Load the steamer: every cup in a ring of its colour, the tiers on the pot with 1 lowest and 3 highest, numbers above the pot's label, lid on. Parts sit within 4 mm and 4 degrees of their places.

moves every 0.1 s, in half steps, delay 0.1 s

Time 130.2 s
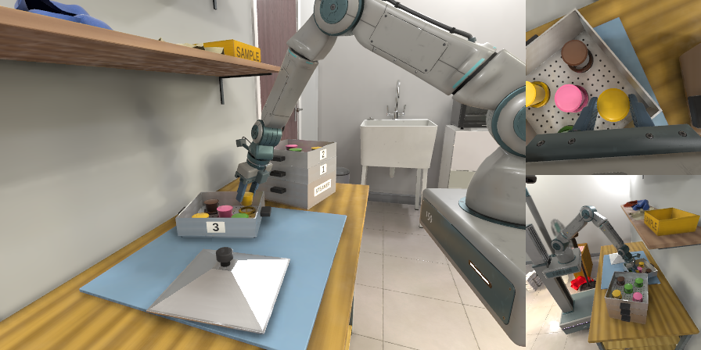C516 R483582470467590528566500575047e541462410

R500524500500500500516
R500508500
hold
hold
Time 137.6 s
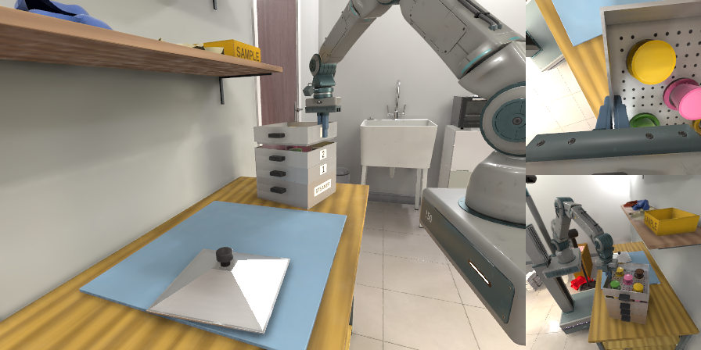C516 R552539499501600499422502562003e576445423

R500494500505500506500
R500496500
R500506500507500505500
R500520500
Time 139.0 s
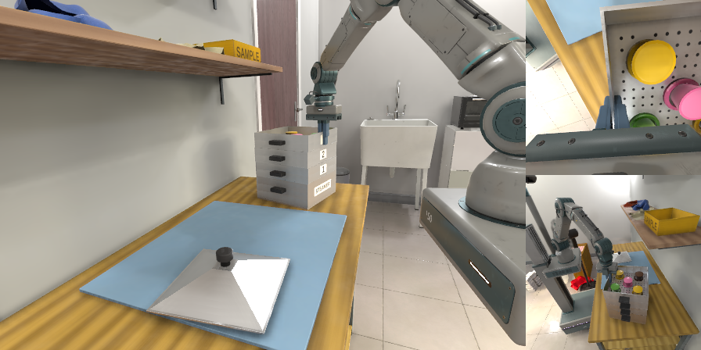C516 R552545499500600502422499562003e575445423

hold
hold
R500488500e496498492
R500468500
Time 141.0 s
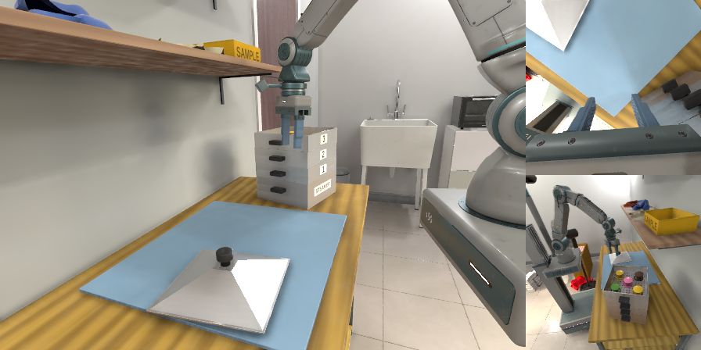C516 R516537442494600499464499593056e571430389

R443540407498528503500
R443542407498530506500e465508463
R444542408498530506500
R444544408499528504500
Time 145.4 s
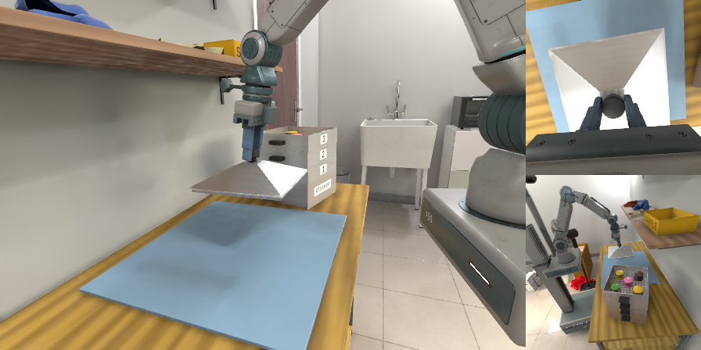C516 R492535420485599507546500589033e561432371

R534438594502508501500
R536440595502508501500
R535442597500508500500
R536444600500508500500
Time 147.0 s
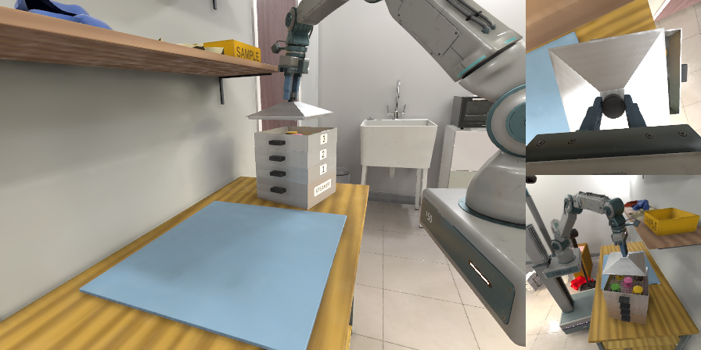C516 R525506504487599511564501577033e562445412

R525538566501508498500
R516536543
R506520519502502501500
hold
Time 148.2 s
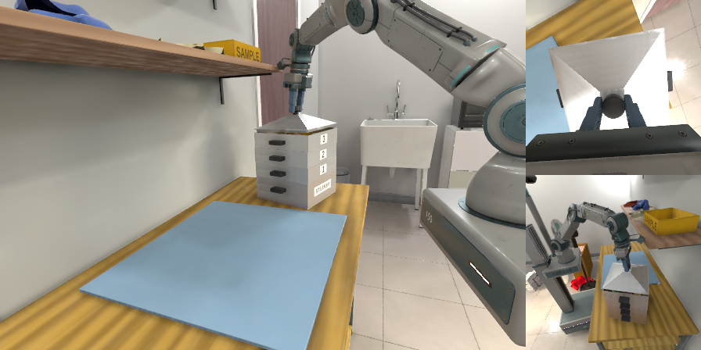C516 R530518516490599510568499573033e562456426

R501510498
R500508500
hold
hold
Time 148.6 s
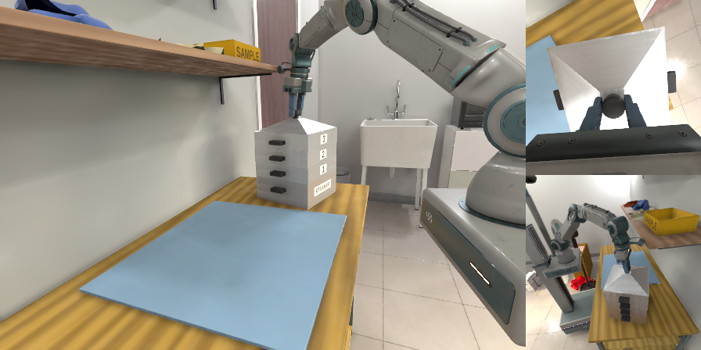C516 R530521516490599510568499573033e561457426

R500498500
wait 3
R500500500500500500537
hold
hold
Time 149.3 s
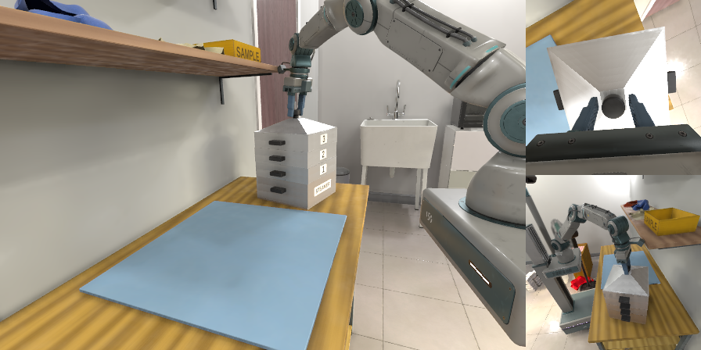C516 R530521516490599510568499573063e561457426

hold
hold
R502488497
R505474493
R507456486
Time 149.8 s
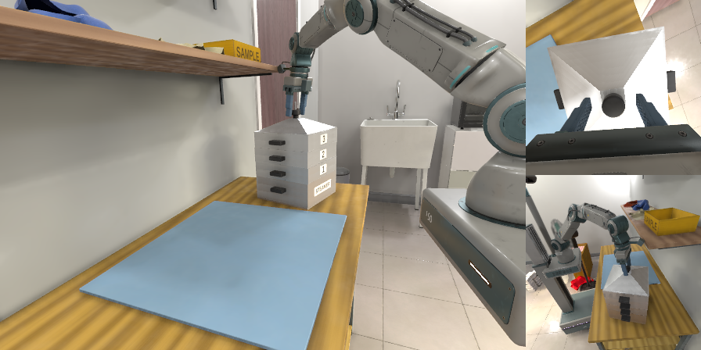C516 R530519516490599510568499573070e561457426

R511442476
R521434459
R531434444
R537442429
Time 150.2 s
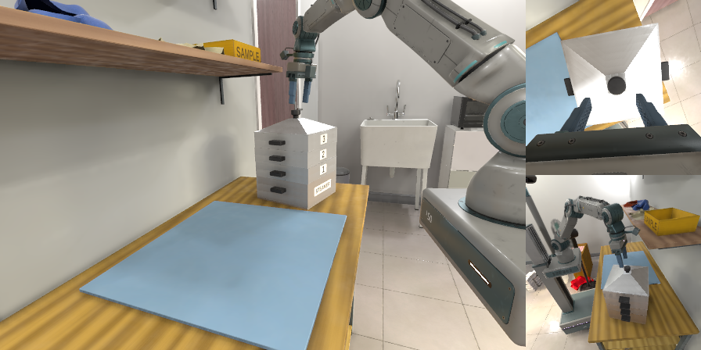C516 R533508510490599510568499573070e564450421

R541454424
R537470429498500499500
R531484441
R519494465
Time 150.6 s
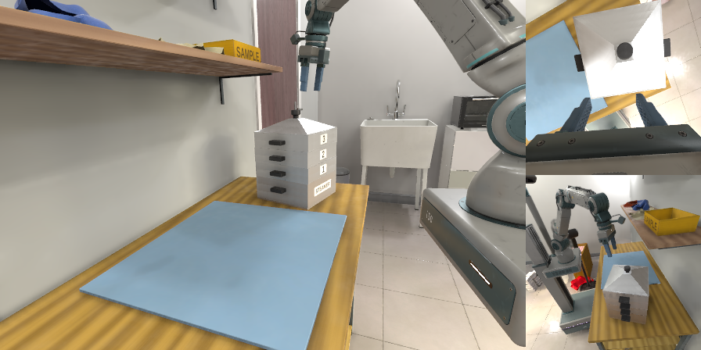C516 R541499495490599510568499573070e571436406

R509498487
R501500498
hold
hold
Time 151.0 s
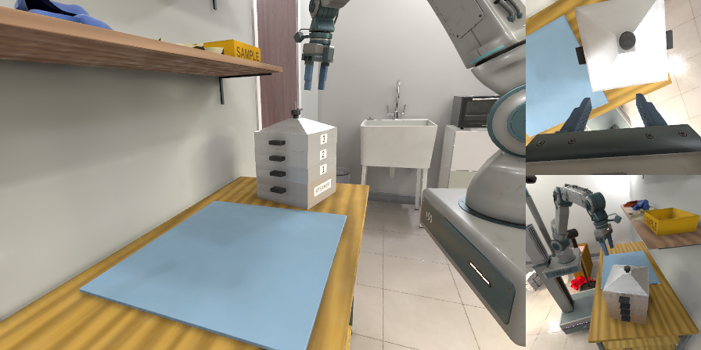C516 R542499492490599510568499573070e573433402

hold
hold
hold
hold
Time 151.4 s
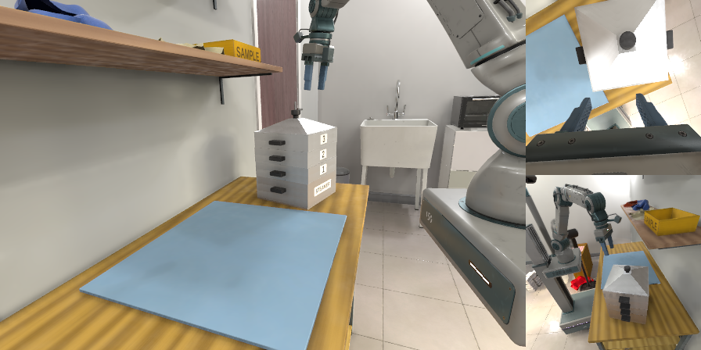C516 R542499492490599510568499573070e573433402

hold
hold
hold
hold
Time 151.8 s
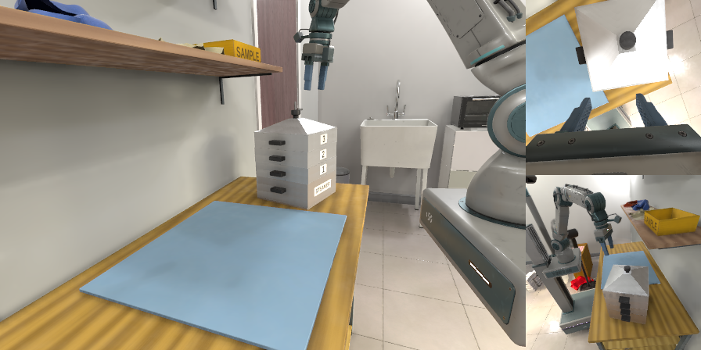C516 R542499492490599510568499573070e573433402

done
